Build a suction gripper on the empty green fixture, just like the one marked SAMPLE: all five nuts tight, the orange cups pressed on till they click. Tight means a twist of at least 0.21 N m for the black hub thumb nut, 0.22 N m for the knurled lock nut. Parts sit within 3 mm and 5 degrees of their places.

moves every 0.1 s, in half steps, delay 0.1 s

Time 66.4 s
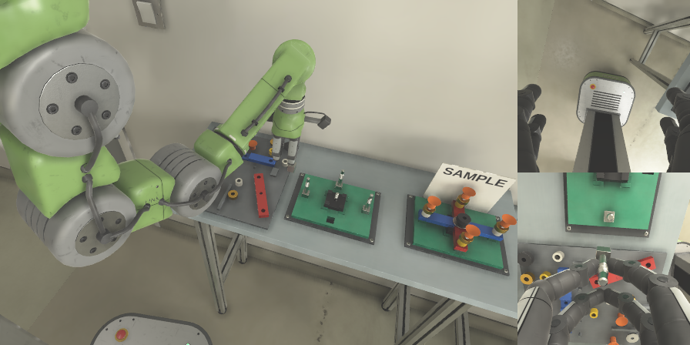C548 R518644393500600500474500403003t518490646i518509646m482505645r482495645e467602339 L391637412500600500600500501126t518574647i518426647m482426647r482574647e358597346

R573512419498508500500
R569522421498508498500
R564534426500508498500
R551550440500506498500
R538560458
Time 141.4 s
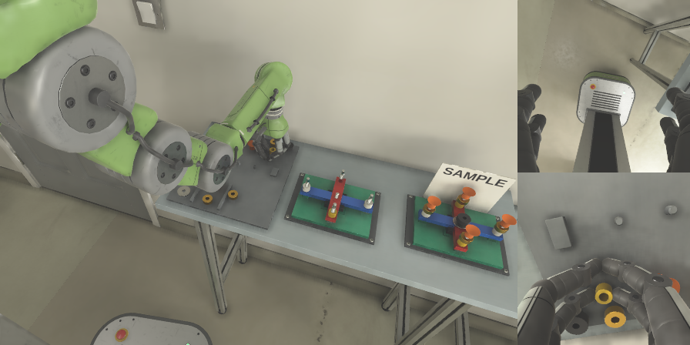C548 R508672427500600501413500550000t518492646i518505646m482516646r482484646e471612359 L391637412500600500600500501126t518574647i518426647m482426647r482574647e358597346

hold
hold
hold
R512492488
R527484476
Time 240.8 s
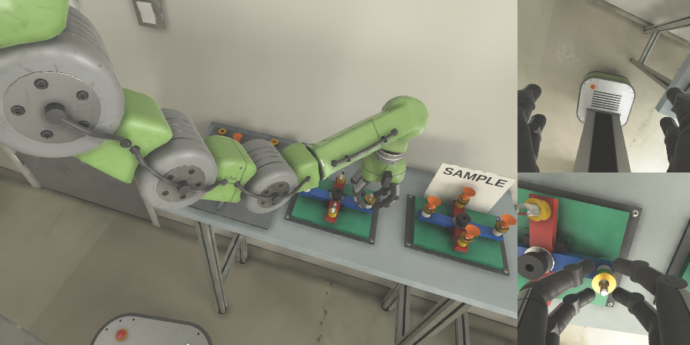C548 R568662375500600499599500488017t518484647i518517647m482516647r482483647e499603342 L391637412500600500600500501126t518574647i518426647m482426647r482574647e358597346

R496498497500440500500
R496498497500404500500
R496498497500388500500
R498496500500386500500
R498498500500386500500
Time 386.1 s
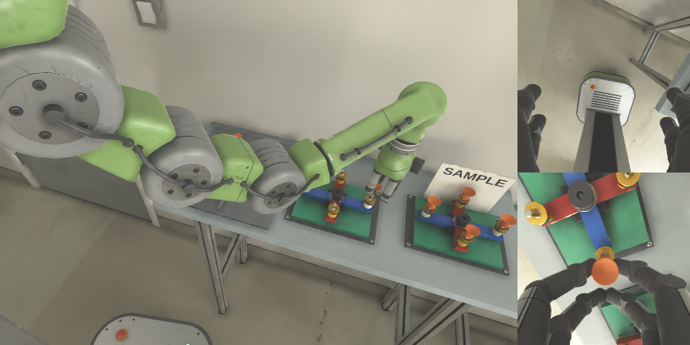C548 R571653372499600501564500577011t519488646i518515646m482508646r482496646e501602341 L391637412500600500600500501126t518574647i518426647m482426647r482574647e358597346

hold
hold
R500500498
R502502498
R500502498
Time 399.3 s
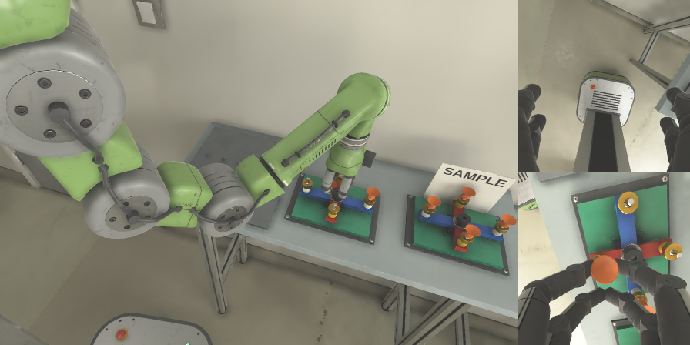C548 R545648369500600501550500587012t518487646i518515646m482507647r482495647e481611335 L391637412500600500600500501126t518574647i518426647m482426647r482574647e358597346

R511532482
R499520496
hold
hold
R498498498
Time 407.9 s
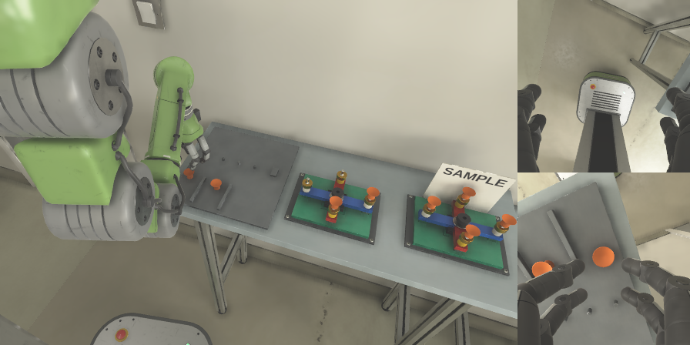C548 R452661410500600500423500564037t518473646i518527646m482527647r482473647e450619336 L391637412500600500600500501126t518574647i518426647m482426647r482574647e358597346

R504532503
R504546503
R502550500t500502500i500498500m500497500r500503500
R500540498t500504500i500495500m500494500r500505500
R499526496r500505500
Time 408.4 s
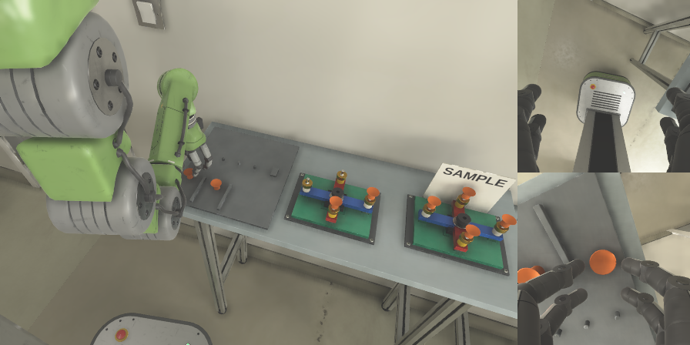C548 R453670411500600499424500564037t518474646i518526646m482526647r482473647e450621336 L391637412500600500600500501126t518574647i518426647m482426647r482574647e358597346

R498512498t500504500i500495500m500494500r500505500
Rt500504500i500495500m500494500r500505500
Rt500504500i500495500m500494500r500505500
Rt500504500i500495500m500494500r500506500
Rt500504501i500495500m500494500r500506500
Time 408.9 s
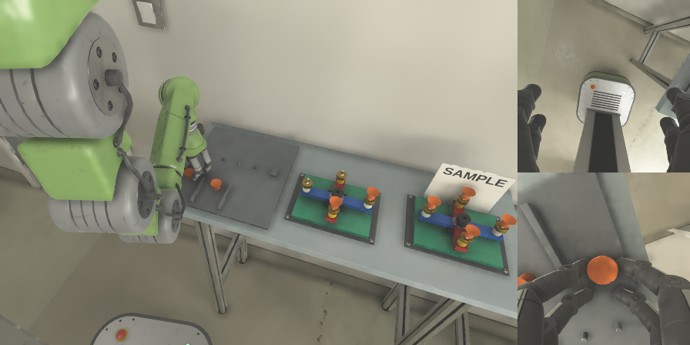C548 R453673411500600500424500564023t518480646i518519646m482517647r482481647e450622335 L391637412500600500600500501126t518574647i518426647m482426647r482574647e358597346

Rt500504501i500495501m500494500r500506500
Rt500504500i500495500m500494500r500506500
Rt500501500i500499500m500494500r500506500
Ri500500499m500494499r500506499
Rr500506499
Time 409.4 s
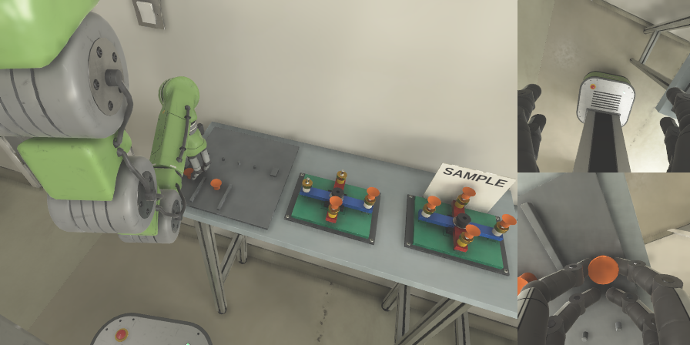C548 R453673411500600500424500564015t518484647i518515647m482509647r482489647e450622335 L391637412500600500600500501126t518574647i518426647m482426647r482574647e358597346

Rt500504498i500494498m500497498r500503498
Rt500508497i500488496m500492496r500508496
Rt500511496i500483494m500487494r500513494
Rt500511496i500483494m500486494r500513494
Rm500487494
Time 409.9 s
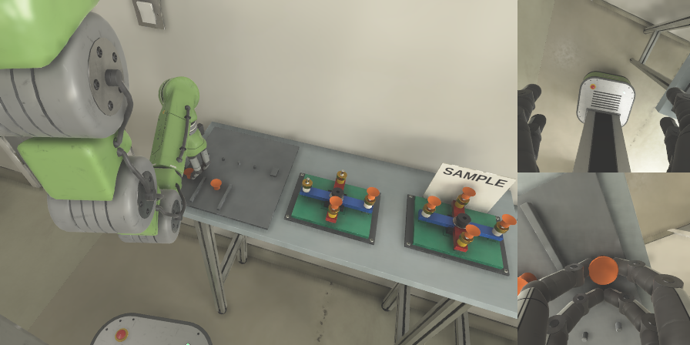C548 R453673411500600500424500564011t518486646i518513647m482505646r482494646e450622335 L391637412500600500600500501126t518574647i518426647m482426647r482574647e358597346

hold
R500496498
R500492498
R500488498
R500486498
R498490498
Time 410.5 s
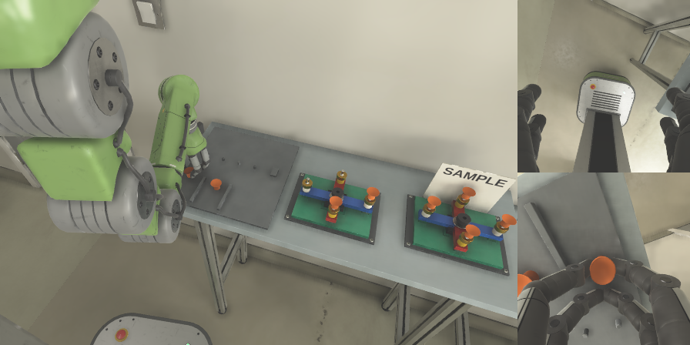C548 R453672411500600500424500564009t518486646i518512646m482505646r482494646e450622335 L391637412500600500600500501126t518574647i518426647m482426647r482574647e358597346

hold
hold
R500498498
R502496498i500488494m500488494r500512494
R507484495t500508497i500489495m500490495r500510495
R519474493t500507497i500490496m500491496r500509496
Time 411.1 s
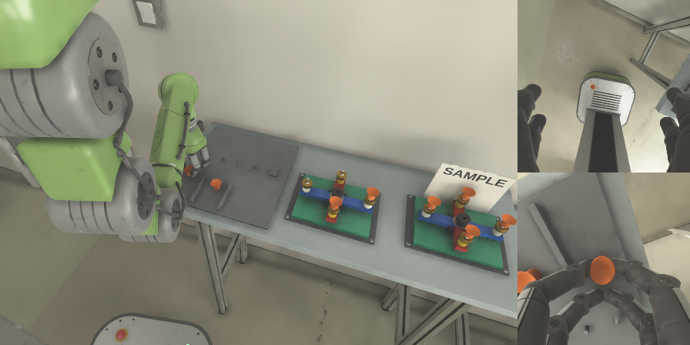C548 R453671411500600500424500564009t518486646i518511646m482505646r482494646e450621335 L391637412500600500600500501126t518574647i518426647m482426647r482574647e358597346

R549470486i500491496r500508496
R578474481i500492497m500492497r500508497
R598476475t500506498r500507497
R606476474i500492497m500493497
R608478472
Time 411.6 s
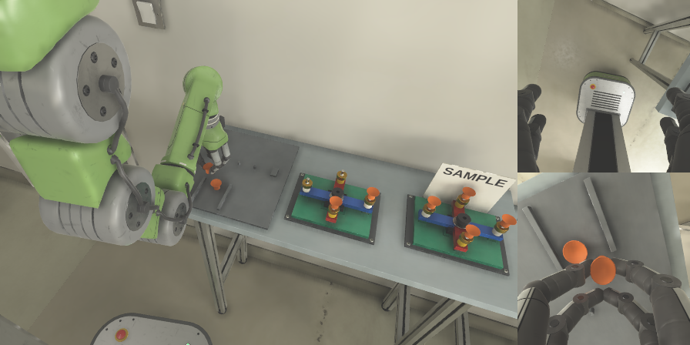C548 R470664407499600500424499564010t518486646i518512646m482505646r482493646e453620334 L391637412500600500600500501126t518574647i518426647m482426647r482574647e358597346

R608478472
R610478473r500507497
R608476472
R608476472
R608476472
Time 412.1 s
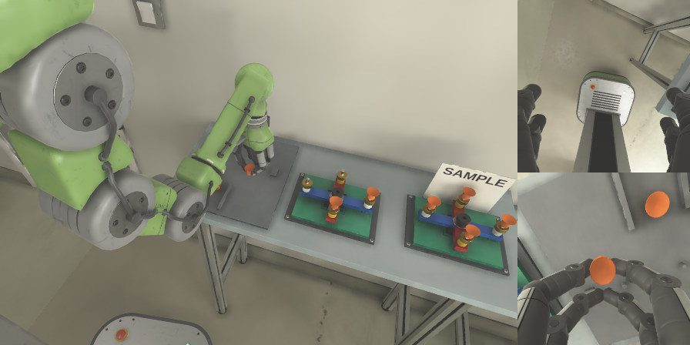C548 R499658400499600500424499564010t518486647i518512646m482505646r482493646e460617336 L391637412500600500600500501126t518574647i518426647m482426647r482574647e358597346

R610476473
R608476472
R600476475
R589480477
R564494483
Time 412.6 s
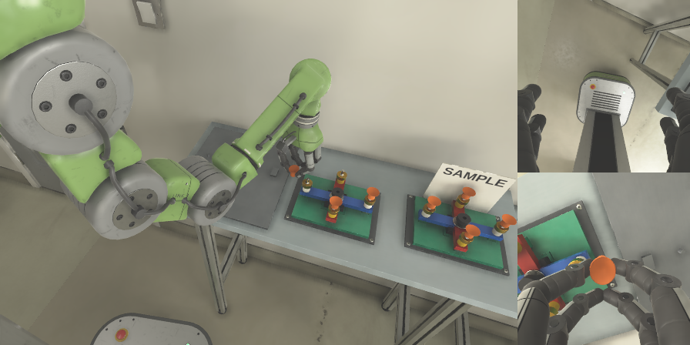C548 R526653394499600500423499564010t518486647i518512646m482505646r482493646e473612341 L391637412500600500600500501126t518574647i518426647m482426647r482574647e358597346

R534508490i500493497
R511508496
hold
Ri500491497
R498498498
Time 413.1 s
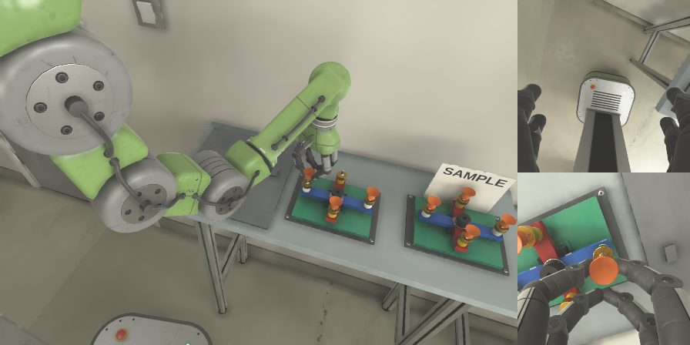C548 R533654392499600500424500564012t518486647i518514647m482505646r482493646e478611343 L391637412500600500600500501126t518574647i518426647m482426647r482574647e358597346

hold
R500502498
R498504500
R498504500
R498504500
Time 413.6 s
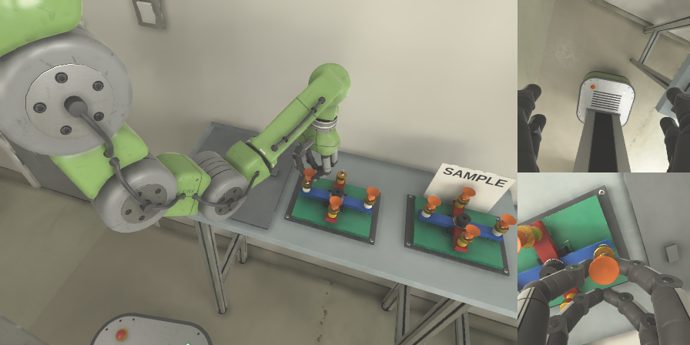C548 R534655392499600500424500564013t518486647i518514647m482505646r482493646e478611343 L391637412500600500600500501126t518574647i518426647m482426647r482574647e358597346

hold
R498504498
R496504497
hold
R498500498
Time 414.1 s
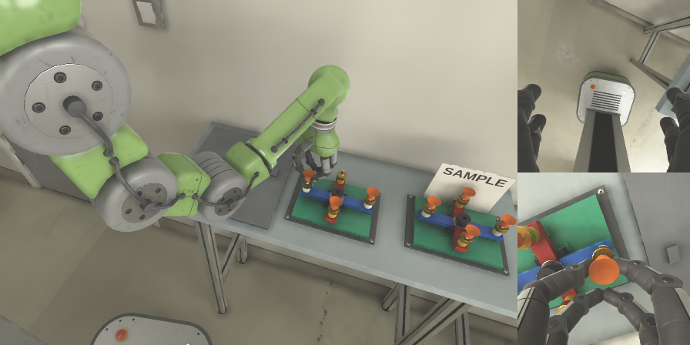C548 R534656392499600500424500564013t518486647i518515647m482505646r482493646e478611343 L391637412500600500600500501126t518574647i518426647m482426647r482574647e358597346

hold
R500500498
hold
R498502498
hold
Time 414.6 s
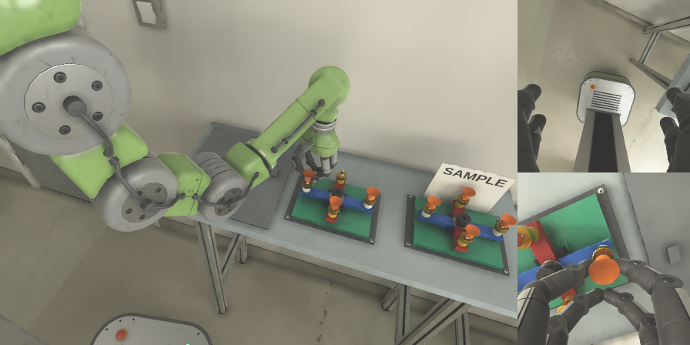C548 R534656392499600500424500564013t518486647i518515647m482505646r482493646e478611343 L391637412500600500600500501126t518574647i518426647m482426647r482574647e358597346

R498504498
hold
R498502498
hold
hold
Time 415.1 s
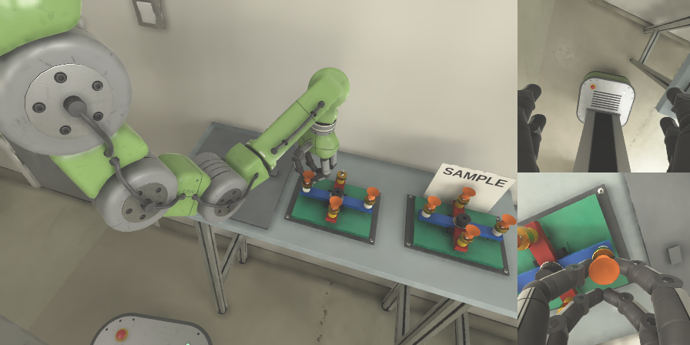C548 R534657392499600500424500565013t518486647i518515647m482505646r482493646e478612343 L391637412500600500600500501126t518574647i518426647m482426647r482574647e358597346

hold
Rt500512495i500480491m500484492r500516492
R498502498t500521489i500468482m500473482r500527483
R498506498t500527485i500460475m500466475r500535476
R498510500m500466475r500534476
R498512500r500534476
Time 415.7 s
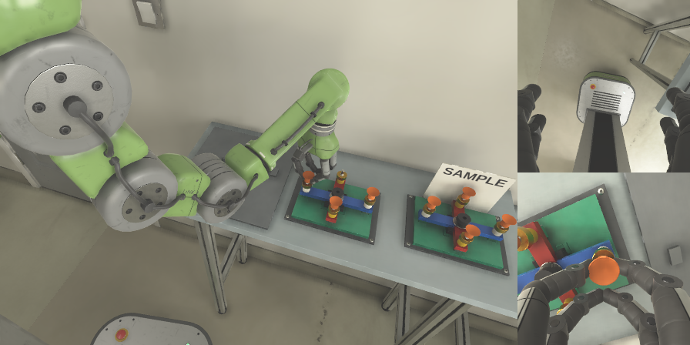C548 R534657392499600500424500564011t518487646i518514646m482504645r482494645e477612342 L391637412500600500600500501126t518574647i518426647m482426647r482574647e358597346

R498516498
R498520498
R498522498
hold
hold
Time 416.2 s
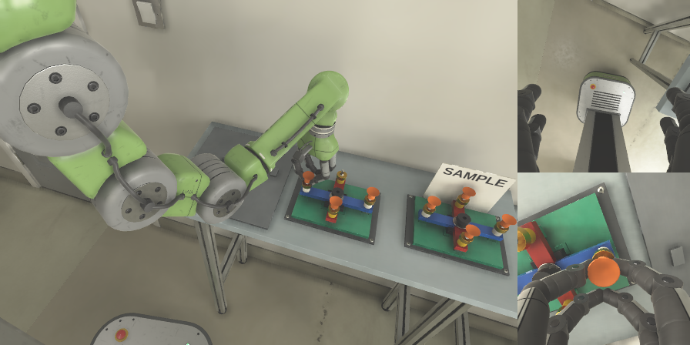C548 R534659392500600500424500564010t518487646i518514646m482504645r482494645e478612343 L390637412500600500600500501126t518574647i518426647m482426647r482574647e358597346

R498508498
R498500498
R498494498
R498490498
hold
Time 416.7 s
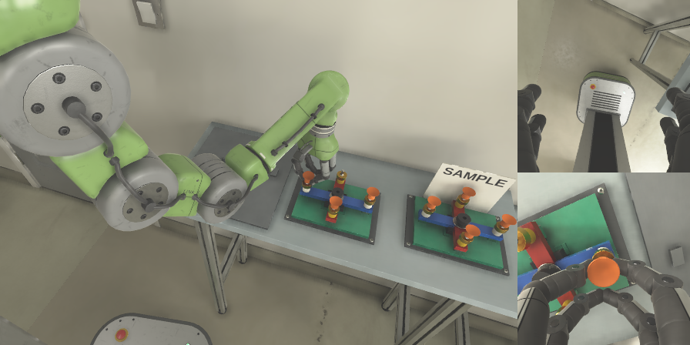C548 R534658392499600499423500564010t518487646i518513646m482504645r482494645e478612343 L391637412500600500600500501126t518574647i518426647m482426647r482574647e358597346

hold
hold
hold
R498496500
R498500500t500520490i500469483m500473483r500527483
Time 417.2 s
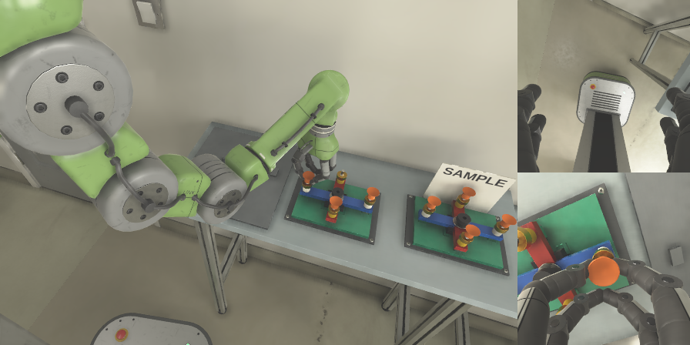C548 R534658392499600500424500564011t518487646i518514646m482504645r482494645e477612342 L391637412500600500600500501126t518574647i518426647m482426647r482574647e358597346

Rt500507498i500489496m500490496r500510496
Rt500499500i500501500m500501500r500499500
Rt500499500i500501500r500499500
Rt500499499i500501499m500501499r500499499
Rt500498499i500502499m500501499r500499499
R498500498t500495500i500505500m500507500r500493500
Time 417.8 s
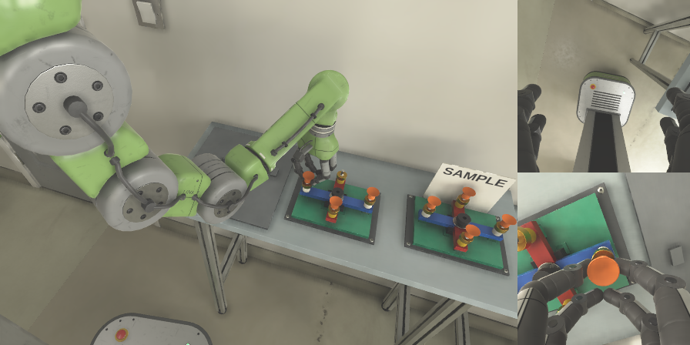C548 R534658392500600500424500564016t518484646i518516646m482506646r482492645e477612342 L391637412500600500600500501126t518574647i518426647m482426647r482574647e358597346

Rt500488500i500512500m500517501r500484501
Rm500519501r500483501
Rt500494500i500506500
hold
hold
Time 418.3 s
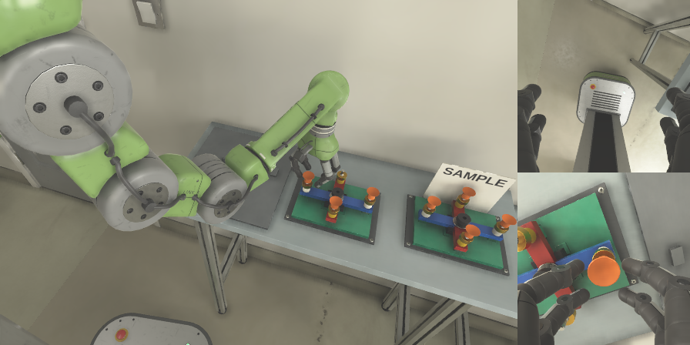C548 R534658392500600500424500564038t518473646i518527646m482525646r482475646e477612342 L391637412500600500600500501126t518574647i518426647m482426647r482574647e358597346

R498496498
R498484498
R498466500
R494442499
R486430500502502498500
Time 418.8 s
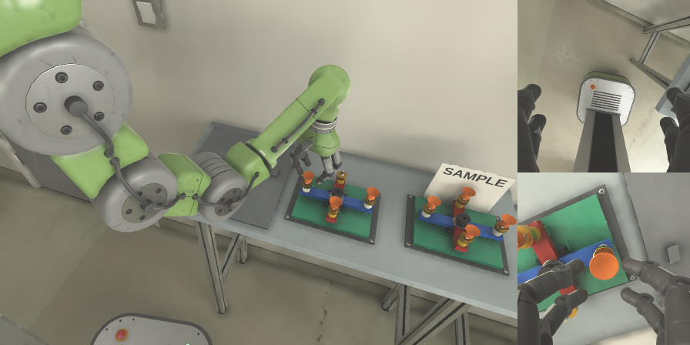C548 R534654392500600500424500564038t518473646i518527646m482527646r482474646e478611343 L391637412500600500600500501126t518574647i518426647m482426647r482574647e358597346

R455446502505514497500
R420474504505526495500
R399498507505532493500
R395510508508534491500
R395518508508534491500
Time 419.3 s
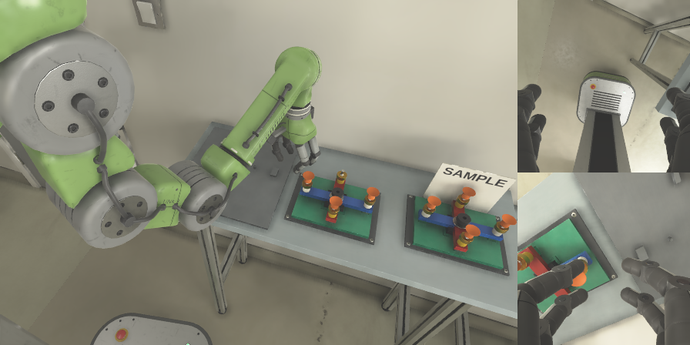C548 R518646394505600504436500577038t518473646i518527646m482527646r482474646e469612339 L391637412500600500600500501126t518574647i518426647m482426647r482574647e358597346

R397520506505534493500
R397520506505532493500
R397520506506532491500
R395522506506534491500
R397522506506534491500
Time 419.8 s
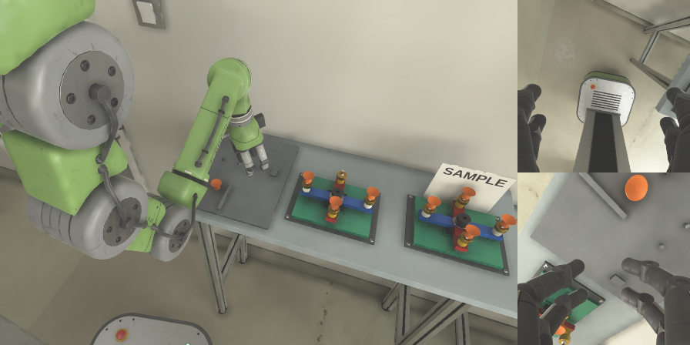C548 R492651396516598506462500593038t518473646i518527646m482527646r482474646e454620329 L391637412500600500600500501126t518574647i518426647m482426647r482574647e358597346

R410526506503530492500
R426530505503524494500
R455532504501514496500
R480530500
R494520499
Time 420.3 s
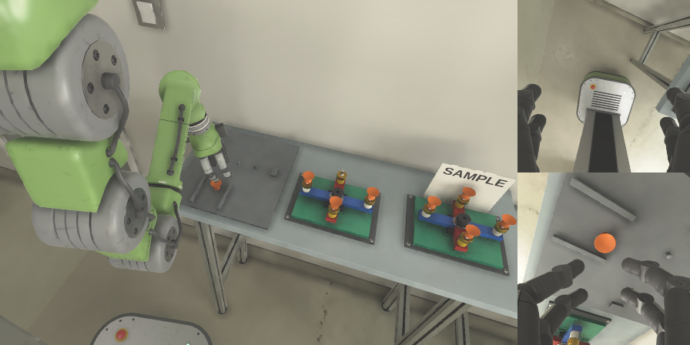C548 R474659397524597504482501598038t518473646i518527646m482527646r482474646e450624323 L391637412500600500600500501126t518574647i518426647m482426647r482574647e358597346

hold
R500498498502500500500
hold
hold
R500516500
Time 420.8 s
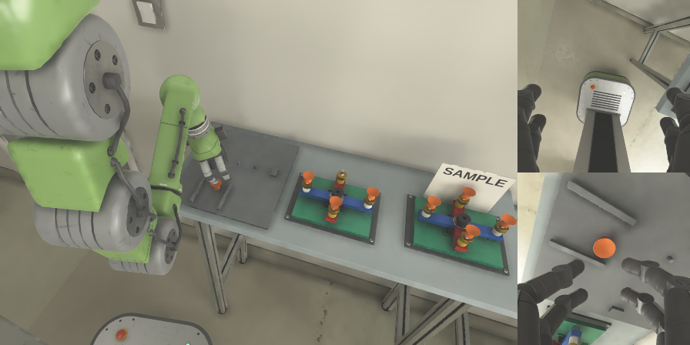C548 R474660397524597505482500598038t518473646i518527646m482527646r482474646e449624322 L391637412500600500600500501126t518574647i518426647m482426647r482574647e358597346

R502536502
R502550500
R500550500t500502500i500498500m500498500r500502500
R500540498t500504500i500496500m500496500r500504500
R498526498i500496500m500496500
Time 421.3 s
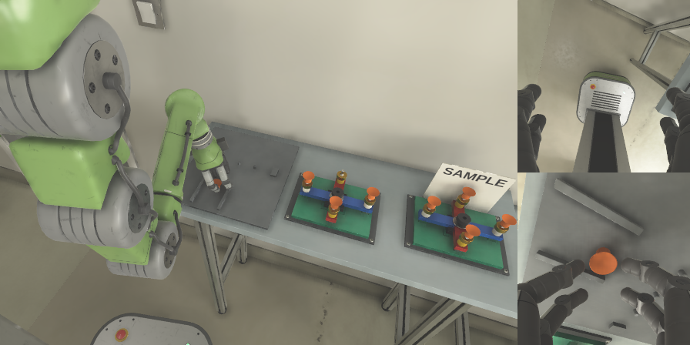C548 R474670398524597504482500598036t518474646i518526646m482526646r482474646e449625321 L391637412500600500600500501126t518574647i518426647m482426647r482574647e358597346

Rt500504500i500496500m500496500r500504500
R498502498t500504500i500496500m500496500r500504500
Ri500496500m500496500r500504500
Rt500504500i500496500m500496500r500504500
Rt500504500i500496500m500496500r500504500
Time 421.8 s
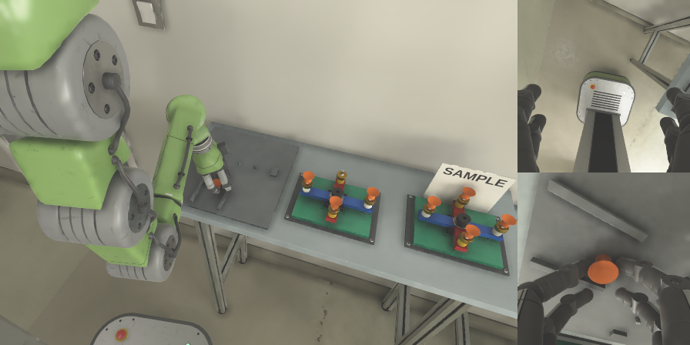C548 R474672398524597505482500598024t518480646i518520646m482520646r482480646e449625320 L391637412500600500600500501126t518574647i518426647m482426647r482574647e358597346

Ri500496500m500496500r500504500
Rt500504500i500496500m500496500r500504500
Rt500504500i500496500m500496500r500504500
Rt500499500i500501500m500496500r500504500
Rm500496500r500504500
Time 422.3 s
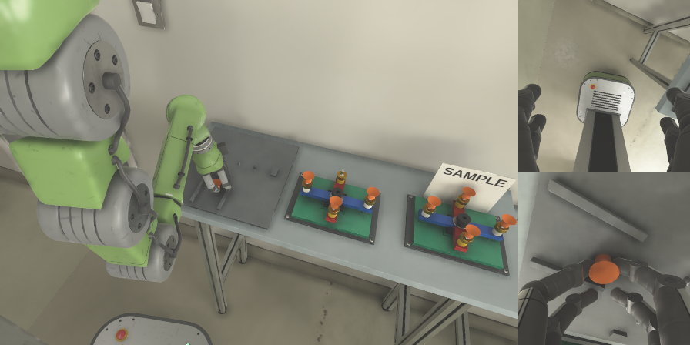C548 R474672398524597505482500598016t518485646i518516647m482514646r482486646e449625320 L391637412500600500600500501126t518574647i518426647m482426647r482574647e358597346

Rm500496500r500504500
Rm500496500r500504500
Rm500496500r500504500
Rt500499500m500496500r500504500
Rm500495500r500504500
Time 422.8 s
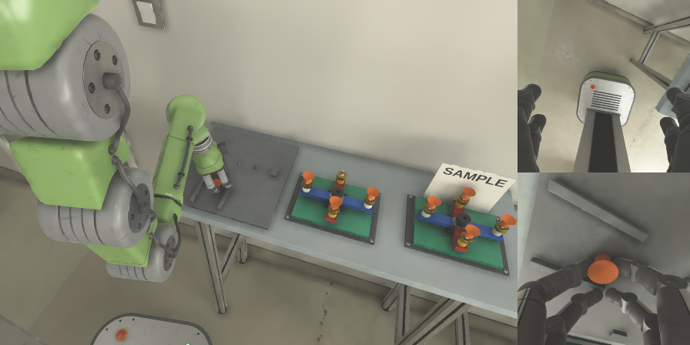C548 R474672398524597505482500598019t518482646i518517646m482508646r482492646e449625320 L391637412500600500600500501126t518574647i518426647m482426647r482574647e358597346

Rt500501500i500498500m500498500r500501500
R500496498t500506499i500492498m500493497r500506497
R500492498t500504501i500496501m500497500r500503500
R500488498t500499500i500500501m500499499r500501499
R498486500t500503498i500494497m500493497r500506497
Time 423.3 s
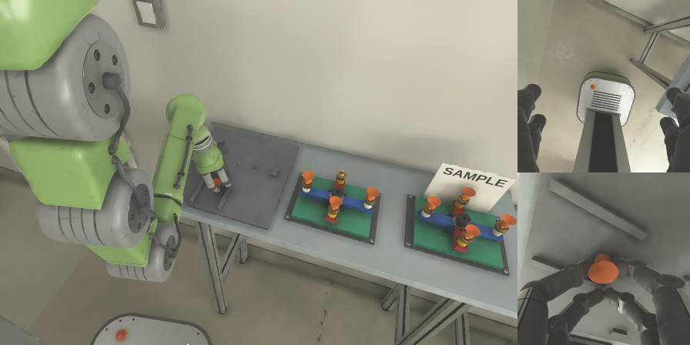C548 R474671398524597505482500598016t518484647i518516647m482507647r482493647e449625320 L391637412500600500600500501126t518574647i518426647m482426647r482574647e358597346

R498488500t500507497i500488494m500487494r500512494
Rt500510496i500486493m500485492r500515493
Ri500488495
R500500498m500485493
R500496498t500508497i500489496m500487494r500514494
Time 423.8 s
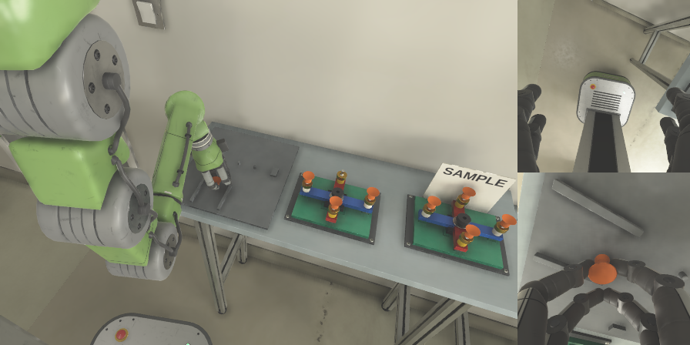C548 R474670398524597505482500598011t518485645i518513645m482505646r482494646e449625320 L391637412500600500600500501126t518574647i518426647m482426647r482574647e358597346

R500482498t500506498i500491497m500488495r500512495
R507466497t500505498i500492497m500489495r500511495
R529448497m500490495
R553440497t500504499i500493498r500510496
R580446498i500494498m500491496r500509496
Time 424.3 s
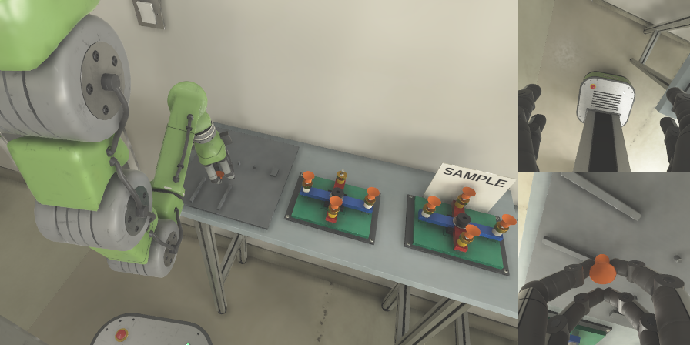C548 R478662398524597505482499598011t518486645i518513645m482505646r482494646e450624322 L391637412500600500600500501126t518574647i518426647m482426647r482574647e358597346

R598460497
R608470497
R610476497
R608478497
R608478497
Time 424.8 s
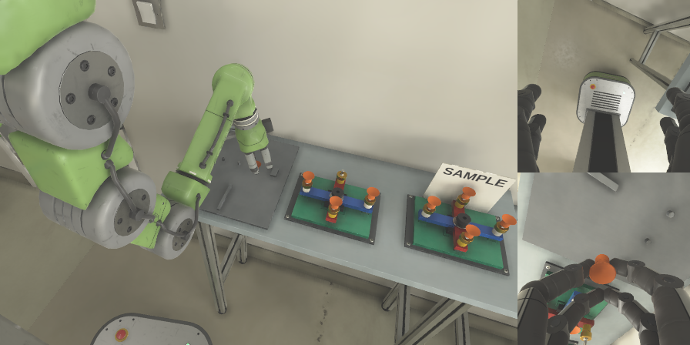C548 R504653397523597505482499598012t518485646i518513646m482505646r482494646e455622330 L391637412500600500600500501126t518574647i518426647m482426647r482574647e358597346

R608476497
R610476497
R608476497
R608478497
R608478497
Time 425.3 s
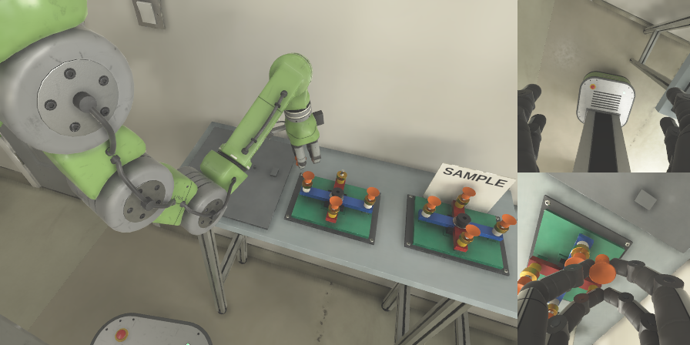C548 R532648397523597504482500598012t518485646i518513646m482505646r482494646e469618340 L391637412500600500600500501126t518574647i518426647m482426647r482574647e358597346

R606482496
R596500497
R580520498
R547532498
R518532499
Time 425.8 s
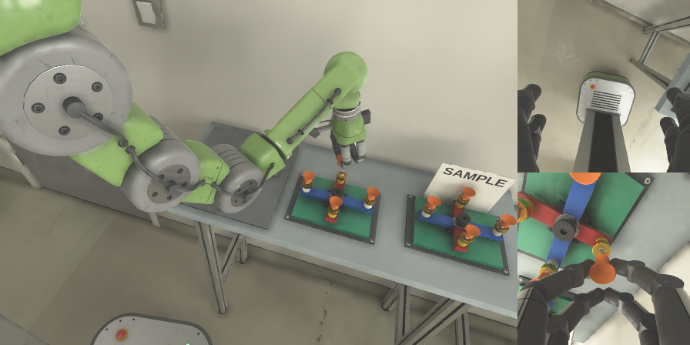C548 R558649396523597504482500598012t518485646i518513646m482505646r482494646e486610347 L391637412500600500600500501126t518574647i518426647m482426647r482574647e358597346

R500522500i500495498
hold
hold
hold
R496500497501500496500
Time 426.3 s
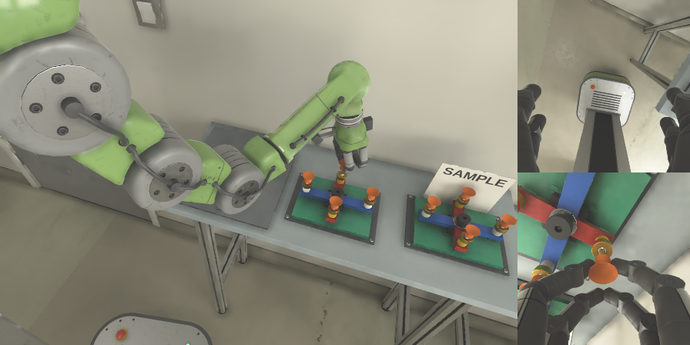C548 R558652396524597505482500598013t518485646i518514646m482505646r482494646e485611347 L391637412500600500600500501126t518574647i518426647m482426647r482574647e358597346

R496500497501500494500
R496502497501500494500
R496502497
R496502497
R498502500
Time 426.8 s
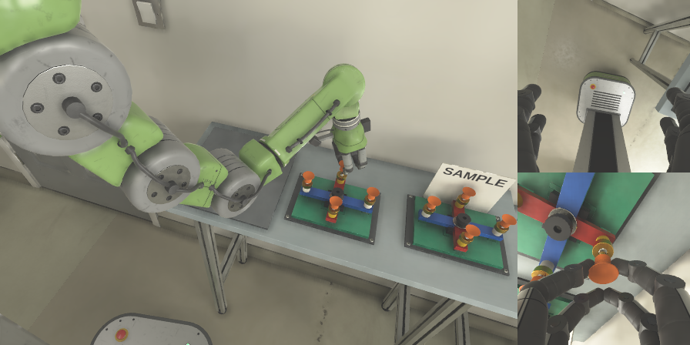C548 R558653396527596505482500598013t518485646i518514646m482505646r482494646e483612345 L391637412500600500600500501126t518574647i518426647m482426647r482574647e358597346

hold
R496500499
R496500497
hold
R498500498
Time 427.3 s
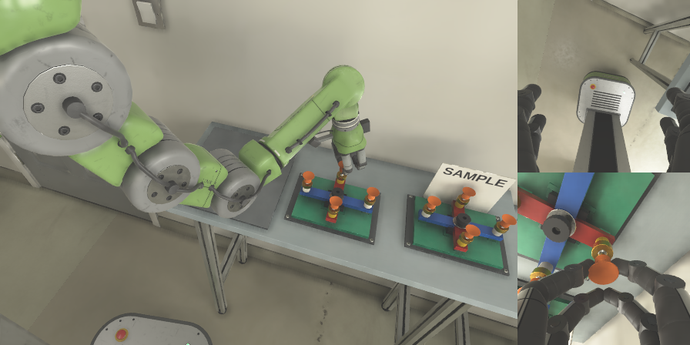C548 R558654396527596505482500598013t518485646i518514646m482505646r482494646e483612345 L391637412500600500600500501126t518574647i518426647m482426647r482574647e358597346

R500500498
R498500498
R498502498
R496502499
R496502499
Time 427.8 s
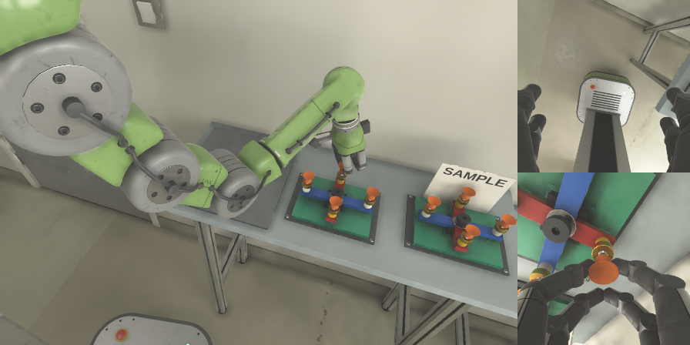C548 R558655396527596505482500598013t518485646i518515646m482505646r482494646e483612345 L391637412500600500600500501126t518574647i518426647m482426647r482574647e358597346

hold
hold
R498498498
hold
Rt500507497i500489496m500487494r500513494
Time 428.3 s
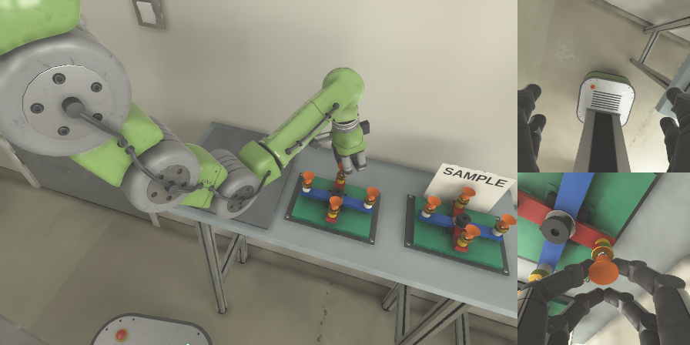C548 R558655396527596505482500598013t518485646i518515646m482505646r482494646e483612345 L391637412500600500600500501126t518574647i518426647m482426647r482574647e358597346

Rt500516493i500477490m500476487r500524487
R496502497t500524487i500465480m500465476r500535476
R496504497t500526486i500464478m500463473r500537474
R496508497
R498510500
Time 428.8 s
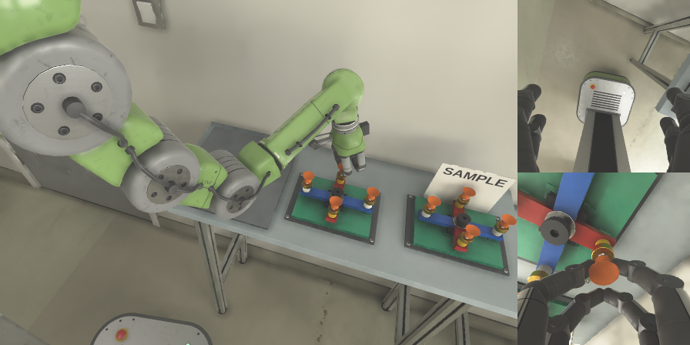C548 R558656396527596505482500598011t518486645i518513645m482504646r482495646e483612345 L391637412500600500600500501126t518574647i518426647m482426647r482574647e358597346

R498512500
R496514499
R496518497
R496518497
R496514497
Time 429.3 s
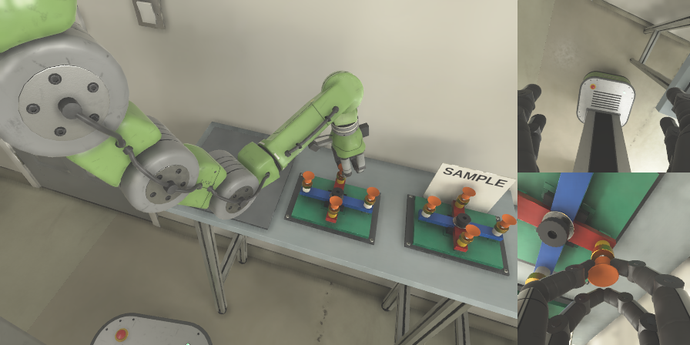C548 R558657396527596505482500598010t518486645i518513645m482504646r482495646e483612345 L391637412500600500600500501126t518574647i518426647m482426647r482574647e358597346

R496508497
R496500497
R496494497
R496490497
hold
hold
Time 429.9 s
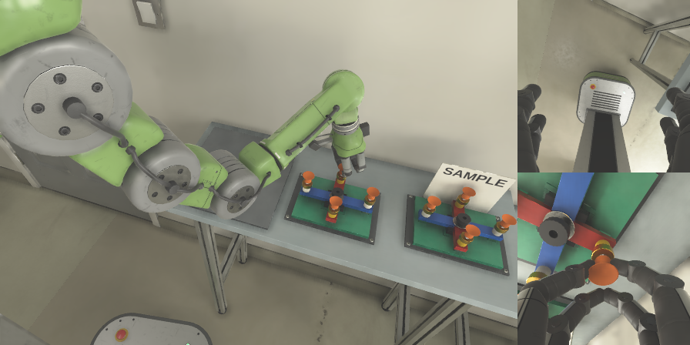C548 R558656396527596505482500598011t518486645i518513645m482504646r482495646e483612345 L391637412500600500600500501126t518574647i518426647m482426647r482574647e358597346

R496492499
R496492499
hold
R498496500
R498498500t501520490i500473486m500471482r500529482
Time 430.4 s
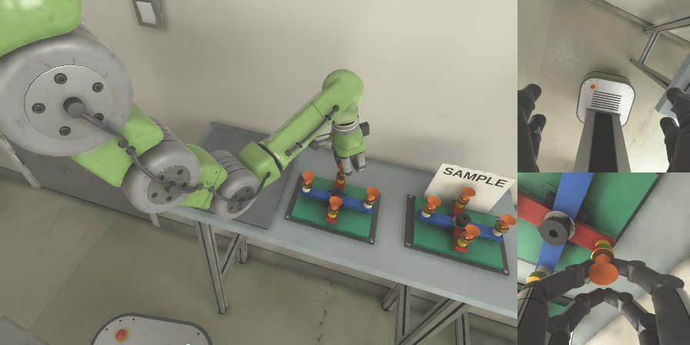C548 R558656396527596505482500598011t518486645i518513645m482504646r482495646e483613345 L391637412500600500600500501126t518574647i518426647m482426647r482574647e358597346

R496498499t500507497i500490496m500489495r500511495
Rt500499500i500501500m500501500r500499500
R496498497r500499500
Rt500499500i500502500m500501500r500499500
Rt500499500i500502500m500501500r500499500
Rt500494500i500505500m500506500r500494500
Rt500487500i500512501m500518500r500483500
